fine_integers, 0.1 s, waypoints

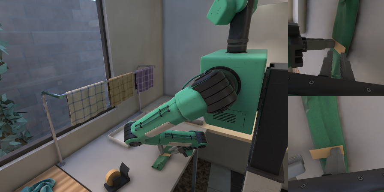R 393 35 26, -25 -2 -97, 96 10 -25, 0. L 326 30 59, 76 8 -65, -65 -5 -76, 15. Base. Camera -40 773 730, 56 -75 -34, -81 -58 -5
39278,3548,2575,-19854,-21931,2781,0,32641,2967,5915,-17625,16172,-7341,1452,0,0,0

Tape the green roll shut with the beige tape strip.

39196,3487,2292,-19846,-21922,2825,240,32692,2963,5955,-17692,16219,-7309,1452,-5,-4,4
